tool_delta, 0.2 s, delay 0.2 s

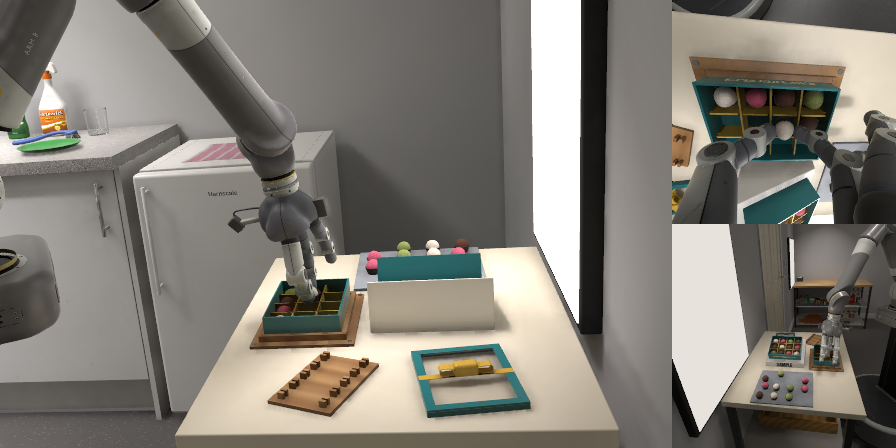R -88 455 1202, 15 99 6, 10 -8 99, 22, tips 0 -23 176, 30 109 169, 0 23 178, -30 108 169. Base. Camera 515, -2 28 96, 100 9 0

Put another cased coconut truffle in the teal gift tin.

R501497498500500500504t500498500i500500500m500502500r500500500 B500500500
